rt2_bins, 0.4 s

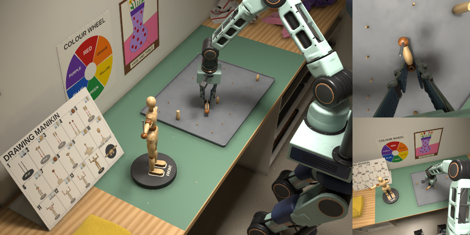R 532 -86 47, 7 -12 -99, 89 46 0, 21. Base. Camera -173 1364 1339, 38 -65 -65, -86 -51 0

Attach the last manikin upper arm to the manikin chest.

0 130 172 182 127 128 211 255 128 128 128
